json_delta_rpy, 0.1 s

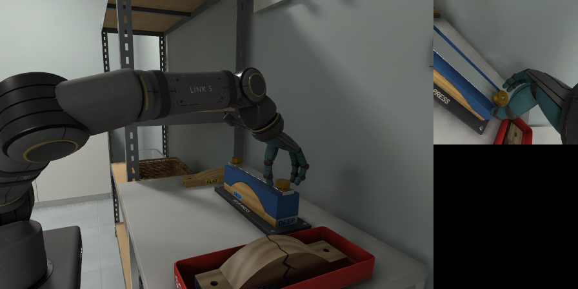R 583 -105 925, 0 0 -100, 100 0 0, 48, tips 12 9 104, 18 69 105, 3 70 105. Base. Camera 229 -571 1118, 39 90 -20, 92 -40 1

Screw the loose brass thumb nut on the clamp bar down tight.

{"arm": {"position": {"x": -0.4, "y": 0.7, "z": -0.2}, "rotation": {"roll": 0.0, "pitch": 0.0, "yaw": 7.7}, "grip": 0.48, "thumb": {"thumb_x": 0.0, "thumb_y": 2.5, "thumb_z": 0.0}, "index": {"index_x": 0.0, "index_y": -2.6, "index_z": 0.0}, "middle": {"middle_x": 0.0, "middle_y": -2.5, "middle_z": 0.0}}}
